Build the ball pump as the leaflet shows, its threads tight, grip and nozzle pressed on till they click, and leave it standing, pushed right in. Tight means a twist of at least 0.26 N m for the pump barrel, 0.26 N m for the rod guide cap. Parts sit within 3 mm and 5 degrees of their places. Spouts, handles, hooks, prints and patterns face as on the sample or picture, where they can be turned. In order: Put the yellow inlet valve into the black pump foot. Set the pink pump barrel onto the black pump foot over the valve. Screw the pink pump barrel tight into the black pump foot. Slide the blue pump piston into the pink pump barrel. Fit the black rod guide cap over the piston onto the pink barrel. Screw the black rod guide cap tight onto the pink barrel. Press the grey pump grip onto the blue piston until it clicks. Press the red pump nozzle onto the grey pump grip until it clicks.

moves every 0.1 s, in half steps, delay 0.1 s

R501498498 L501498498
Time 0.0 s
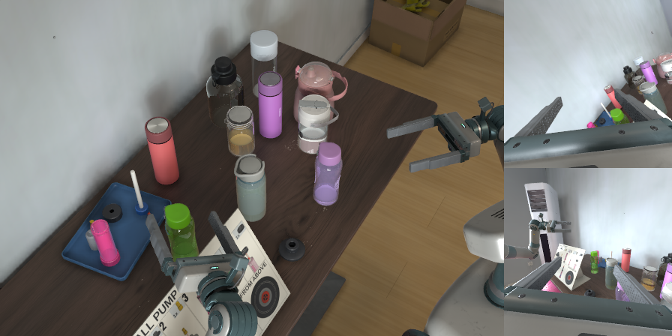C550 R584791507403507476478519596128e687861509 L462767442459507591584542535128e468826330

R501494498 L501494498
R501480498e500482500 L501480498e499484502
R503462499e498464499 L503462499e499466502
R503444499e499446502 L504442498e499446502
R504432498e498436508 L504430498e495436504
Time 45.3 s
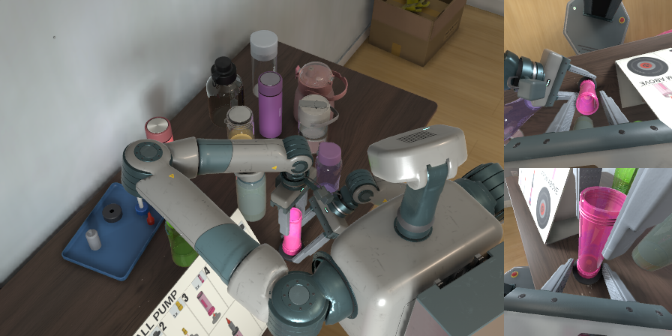C550 R520872490432569476466500594070e645857508 L522843491499600500456500410057e443758466

L499500497503354499500e495508496
L501500498502354501500
L501498498500356500500
L501498498500356500500
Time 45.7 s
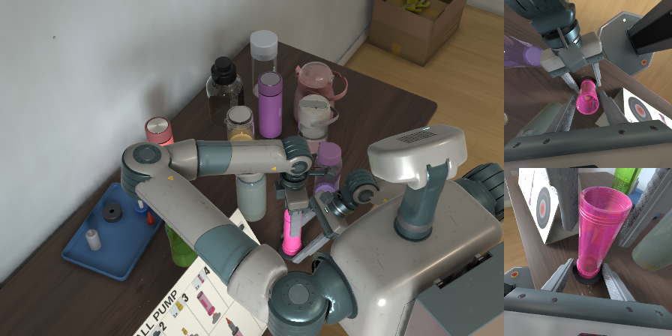C550 R520872490432569476466500594070e645856507 L522843491500600500524501403057e443759465

L501498498501354498500e495508496
L499498497503354499500
L499500497503354499500
L501498498500356500500e496506499
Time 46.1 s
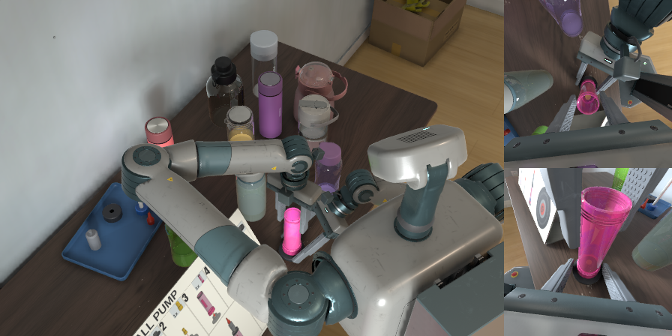C550 R520872490432569476466500594070e645857508 L522843491500600500591500459057e443761465

L501500498500356500500
L501498498500354500500
L501500498500354500500
L501500498500354500500e496506499
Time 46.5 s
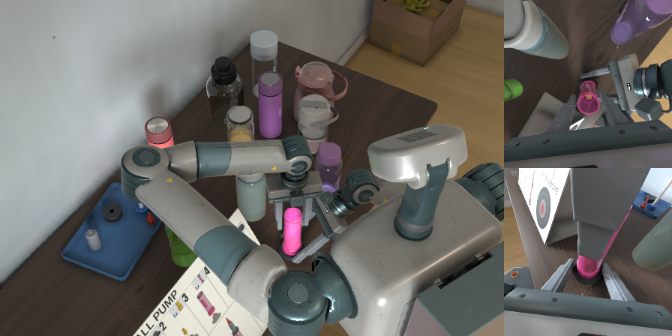C550 R520872490432569476466500594070e645856507 L522843491500600500596500527057e443761465

L500498500502354501500
L501498498502362501500
L501498498502400501500
L501500498500442500500
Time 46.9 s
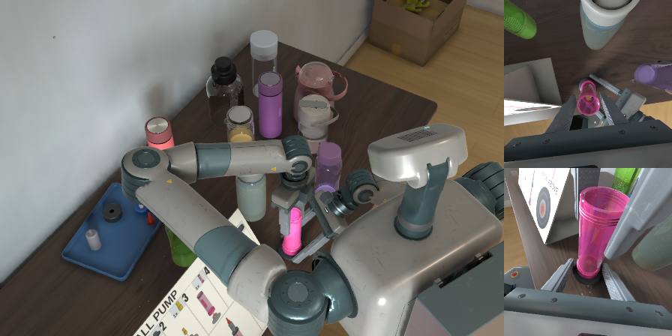C550 R520872490432569476466500594070e645856507 L522843491499600500540500592057e443763465

hold
hold
hold
hold
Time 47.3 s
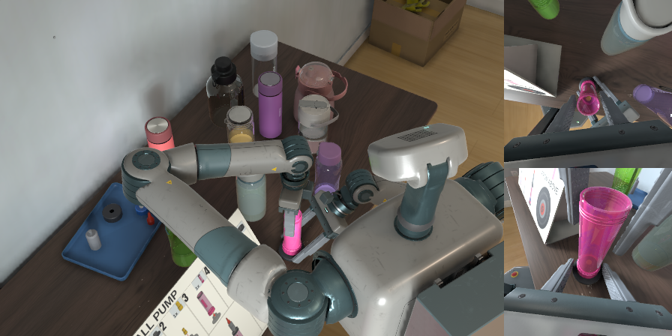C550 R520872490432569476466500594070e645856507 L522844491499600500524500597057e443763465

L499500497500516500460
L499500497500538500460
L499502497500576500460
L499502497500610500490e497492497
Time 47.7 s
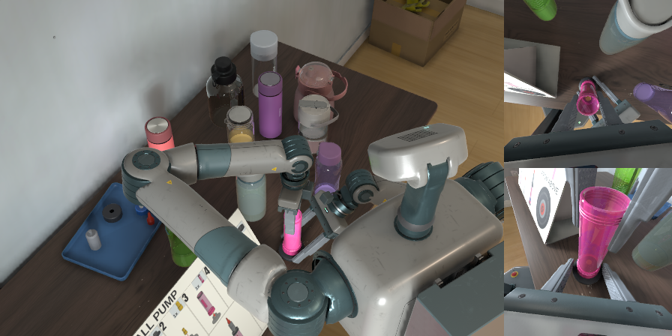C550 R520872490432569476466500594070e645856507 L522844491499600500531500595044e443763465

Re497500503 L500502496500636500490
L500502496500648500490
L500500496500652500500
L500500496497652501500
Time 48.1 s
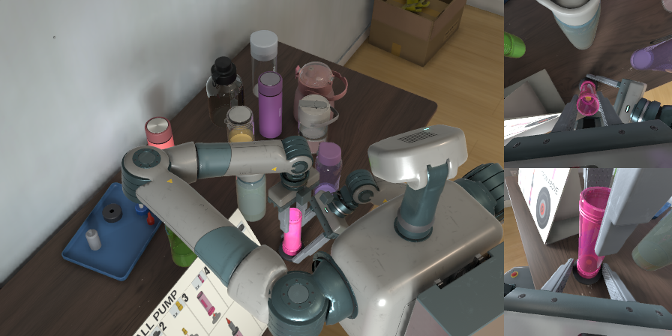C550 R520872490432569476467500594070e645856507 L522844491500600501588500548044e443761465

L500500496497652501500
L500500496497654501500e500492500
L498500495499654502500
L498500495499654502500
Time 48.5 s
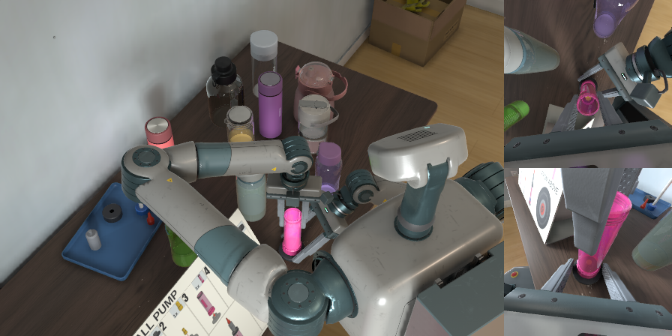C550 R520872490432569476466500594070e645856507 L522844491500600501594500467044e443761465

L498500495499652504500e503488503
L497500497499652504500
L497500497499652504500
L495500496499654504500e507488505
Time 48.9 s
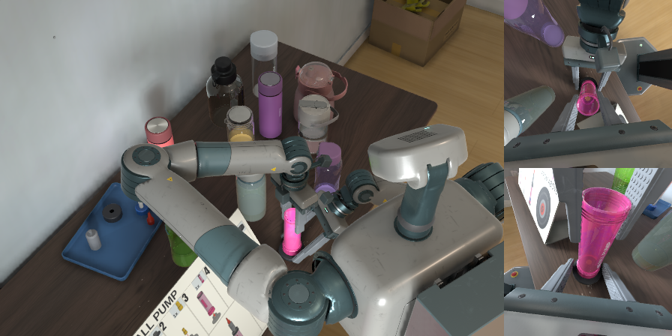C550 R520872490432569476466500594070e645856507 L522844491501600501539500408044e443759465

L495500496499654504500
L495500496500654504500
L494500498500652504500
L496500499500652504500e503488503
